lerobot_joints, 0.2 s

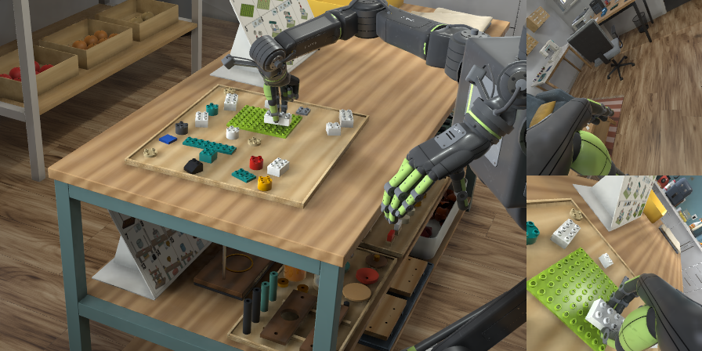R joints 90 68 -99 94 -110 114 -44, 393 -485 55, -12 5 -99, -42 -91 1, 26, tips 16 27 124, 23 68 125, 6 68 125, -10 43 56, -22 42 51. L joints 15 100 22 124 97 -85 37, 357 354 293, 0 0 -100, -100 0 0, 96, tips 15 12 123, 21 -106 124, 4 -106 125, -13 -107 122, -28 -104 102. Torso joints 319. Base. Camera 817 1325 912, -19 -85 -49, -98 19 4
{"right_j1.pos": 90.2, "right_j2.pos": 67.7, "right_j3.pos": -98.9, "right_j4.pos": 94.2, "right_j5.pos": -109.7, "right_j6.pos": 114.4, "right_j7.pos": -44.2, "right_grip.pos": 27, "right_thumb_x.pos": 15.5, "right_thumb_y.pos": 27.2, "right_thumb_z.pos": 124.2, "right_index_x.pos": 23.3, "right_index_y.pos": 67.9, "right_index_z.pos": 125.2, "right_middle_x.pos": 5.9, "right_middle_y.pos": 67.6, "right_middle_z.pos": 124.9, "right_ring_x.pos": -10.5, "right_ring_y.pos": 43.1, "right_ring_z.pos": 55.7, "right_little_x.pos": -22.0, "right_little_y.pos": 41.8, "right_little_z.pos": 50.7, "left_j1.pos": 14.9, "left_j2.pos": 99.9, "left_j3.pos": 22.0, "left_j4.pos": 123.8, "left_j5.pos": 97.5, "left_j6.pos": -84.5, "left_j7.pos": 37.4, "left_grip.pos": 100, "left_thumb_x.pos": 15.0, "left_thumb_y.pos": 12.0, "left_thumb_z.pos": 123.1, "left_index_x.pos": 21.1, "left_index_y.pos": -105.6, "left_index_z.pos": 124.2, "left_middle_x.pos": 4.0, "left_middle_y.pos": -106.2, "left_middle_z.pos": 125.3, "left_ring_x.pos": -12.6, "left_ring_y.pos": -106.9, "left_ring_z.pos": 121.5, "left_little_x.pos": -28.2, "left_little_y.pos": -104.3, "left_little_z.pos": 102.2, "t1.pos": 318.9, "forward.pos": 0.0, "left.pos": 0.0, "turn_left.pos": 0.0}

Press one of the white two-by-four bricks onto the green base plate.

{"right_j1.pos": 90.0, "right_j2.pos": 67.4, "right_j3.pos": -100.4, "right_j4.pos": 89.0, "right_j5.pos": -108.3, "right_j6.pos": 113.0, "right_j7.pos": -43.0, "right_grip.pos": 11, "right_thumb_x.pos": 18.4, "right_thumb_y.pos": 56.7, "right_thumb_z.pos": 113.2, "right_index_x.pos": 21.6, "right_index_y.pos": 52.0, "right_index_z.pos": 120.3, "right_middle_x.pos": 5.4, "right_middle_y.pos": 52.1, "right_middle_z.pos": 119.0, "right_ring_x.pos": -10.3, "right_ring_y.pos": 42.6, "right_ring_z.pos": 55.8, "right_little_x.pos": -21.4, "right_little_y.pos": 41.3, "right_little_z.pos": 51.5, "left_j1.pos": 15.0, "left_j2.pos": 99.6, "left_j3.pos": 21.9, "left_j4.pos": 124.0, "left_j5.pos": 97.2, "left_j6.pos": -84.6, "left_j7.pos": 37.5, "left_grip.pos": 100, "left_thumb_x.pos": 15.0, "left_thumb_y.pos": 12.0, "left_thumb_z.pos": 123.1, "left_index_x.pos": 21.1, "left_index_y.pos": -105.6, "left_index_z.pos": 124.2, "left_middle_x.pos": 4.0, "left_middle_y.pos": -106.2, "left_middle_z.pos": 125.3, "left_ring_x.pos": -12.6, "left_ring_y.pos": -106.9, "left_ring_z.pos": 121.5, "left_little_x.pos": -28.2, "left_little_y.pos": -104.3, "left_little_z.pos": 102.2, "t1.pos": 320.5, "forward.pos": 0.1, "left.pos": 0.1, "turn_left.pos": 0.0}
